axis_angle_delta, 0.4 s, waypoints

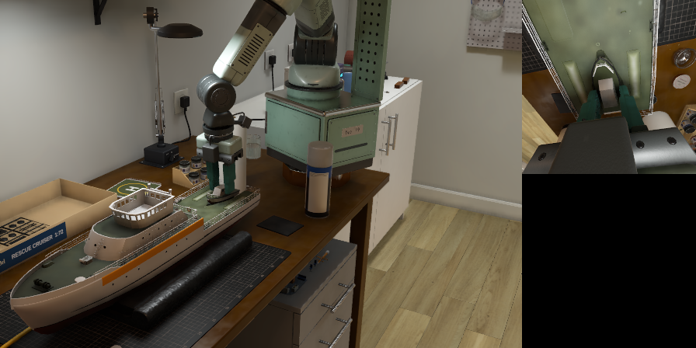R 405 129 108, -8 -4 -100, 41 -91 0, 32. Camera 1101 1234 641, -55 -75 -36, -81 58 2

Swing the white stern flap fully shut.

position: -2.6 -1.1 1.8; rotation: 0.41 -0.91 0.01 3.8
